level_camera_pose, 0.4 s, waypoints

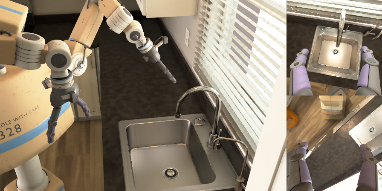R -226 565 699, 0 100 0, 60 0 80, 126, tips 0 -74 146, 0 74 147. L 91 588 1080, 54 82 18, 34 -2 -94, 126, tips 0 75 146, 0 -74 147. Camera 1937, 0 55 84, 100 1 0
R443641425500600500560500580126t500500500i500500500 L523647520554582518534498406126t500500500i500500500

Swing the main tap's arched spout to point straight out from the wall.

done
